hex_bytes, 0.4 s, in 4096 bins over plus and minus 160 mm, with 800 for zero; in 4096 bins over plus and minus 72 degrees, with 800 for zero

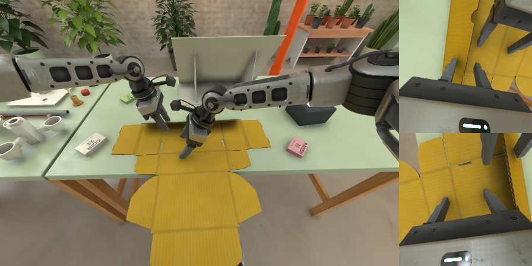R -57 410 317, -48 88 -3, -6 0 100, 80. L -122 375 388, 31 95 -1, 4 -3 -100, 41. Base. Head 0 48. Camera 428, 0 74 67, 100 0 0

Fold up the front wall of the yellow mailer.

80080080080080080045D7EA80A84680280A80CA24800800800800800
